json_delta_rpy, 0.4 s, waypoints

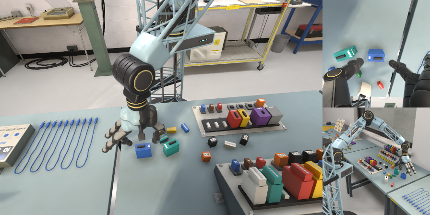R 611 -433 99, -1 -4 -100, -31 -95 4, 71, tips 0 -48 176, 30 125 157, 0 46 178, -30 123 159. Camera 964 -509 585, -67 30 -68, 44 90 -3

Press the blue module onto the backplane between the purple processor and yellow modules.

{"arm": {"position": {"x": 0.3, "y": -1.0, "z": -7.8}, "rotation": {"roll": -0.3, "pitch": -0.1, "yaw": -0.1}, "thumb": {"thumb_x": 0.0, "thumb_y": -0.3, "thumb_z": -0.8}, "index": {"index_x": 0.0, "index_y": 0.1, "index_z": -0.1}, "middle": {"middle_x": 0.0, "middle_y": 0.1, "middle_z": -0.1}, "ring": {"ring_x": 0.0, "ring_y": 2.3, "ring_z": -2.2}}}
